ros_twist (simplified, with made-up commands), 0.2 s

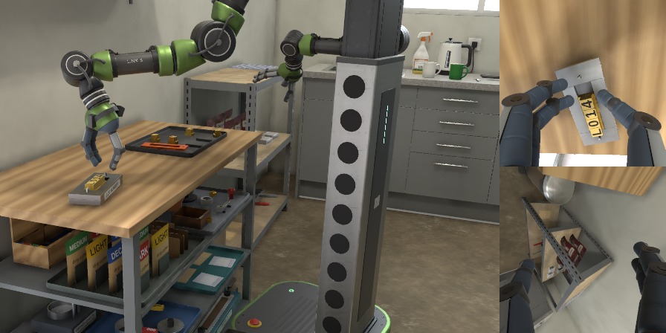R 370 -294 167, 75 -19 -63, 61 59 54, 126, tips 0 -75 146, 12 74 147, -12 74 147. L 353 586 73, 9 -9 -99, -99 -9 -9, 34, tips 0 28 146, 12 -28 147, -12 -18 145. Base. Camera -626 1486 450, 50 -82 -28, -85 -53 4

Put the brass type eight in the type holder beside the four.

right_twist: {linear: {x: 0.000, y: 0.000, z: 0.000}, angular: {x: 0.00, y: 0.00, z: 0.00}}
right_gripper: {position: 0.126}
right_thumb: {thumb_x: 0.000, thumb_y: 0.000, thumb_z: 0.000}
right_index: {index_x: 0.000, index_y: 0.000, index_z: 0.000}
right_middle: {middle_x: 0.000, middle_y: 0.000, middle_z: 0.000}
left_twist: {linear: {x: 0.039, y: -0.238, z: 0.002}, angular: {x: 0.37, y: -0.43, z: 0.11}}
left_gripper: {position: 0.033}
left_thumb: {thumb_x: 0.000, thumb_y: -0.005, thumb_z: -0.002}
left_index: {index_x: 0.000, index_y: 0.000, index_z: 0.000}
left_middle: {middle_x: 0.000, middle_y: -0.006, middle_z: 0.002}
cmd_vel: {linear: {x: 0.000, y: 0.000}, angular: {z: 0.00}}
